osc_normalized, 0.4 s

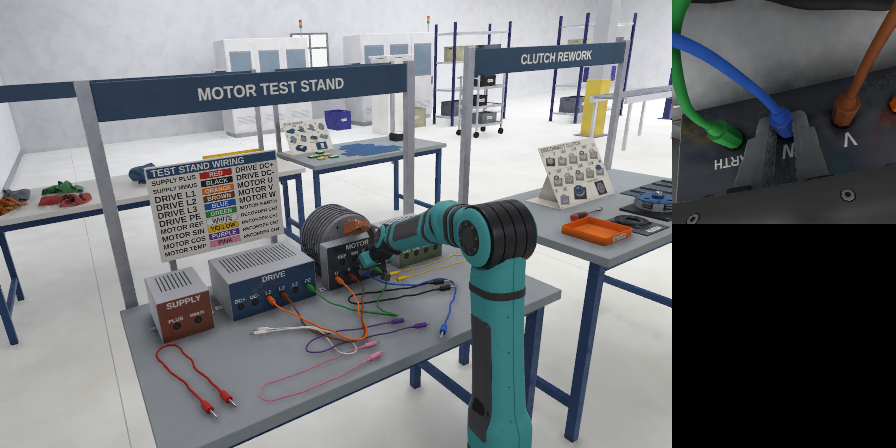R 768 -138 49, 68 0 -73, 0 100 0, 16. Base. Camera -437 643 735, 82 -46 -33, -51 -86 -5

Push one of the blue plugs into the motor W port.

[-0.039, -0.001, -0.004, 0.005, 0.024, 0.002, 0.89, 0.000, 0.000, 0.000]
